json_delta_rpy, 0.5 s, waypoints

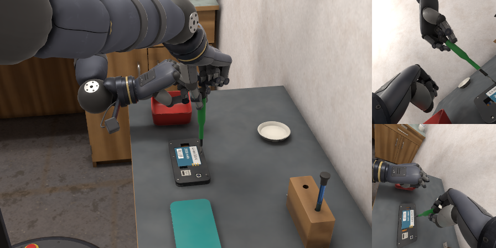R 481 -84 1019, 7 -3 -100, 39 92 0, 1, tips 15 37 124, 16 62 125, 7 45 63, -10 43 56, -22 42 51. L 473 34 961, 83 26 -49, -51 2 -86, 0, tips 21 -44 81, 17 -48 124, 6 -44 74, -10 -40 66, -23 -38 60. Base. Camera 509 -868 1489, -6 83 -56, 100 7 -1

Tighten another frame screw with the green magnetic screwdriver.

{"right": {"position": {"x": -2.0, "y": 0.3, "z": -3.1}, "rotation": {"roll": 0.3, "pitch": 0.1, "yaw": -29.6}, "grip": 0.00, "thumb": {"thumb_x": 3.0, "thumb_y": 18.7, "thumb_z": -6.8}, "index": {"index_x": 2.7, "index_y": -17.8, "index_z": -6.2}, "middle": {"middle_x": 0.0, "middle_y": 0.1, "middle_z": 0.0}, "ring": {"ring_x": -0.2, "ring_y": -0.7, "ring_z": -0.4}, "little": {"little_x": 0.6, "little_y": -0.7, "little_z": 0.6}}, "left": {"position": {"x": 0.7, "y": -0.3, "z": -0.3}, "thumb": {"thumb_x": -0.1, "thumb_y": 0.1, "thumb_z": -0.1}, "index": {"index_x": -0.4, "index_y": 0.2, "index_z": 0.6}, "middle": {"middle_x": -0.1, "middle_y": -0.2, "middle_z": 0.7}, "ring": {"ring_x": 0.3, "ring_y": 0.1, "ring_z": -0.3}, "little": {"little_x": 0.0, "little_y": 0.0, "little_z": -0.1}}, "base": {"forward": 0.2, "left": -0.1, "turn_left": 0.0}}
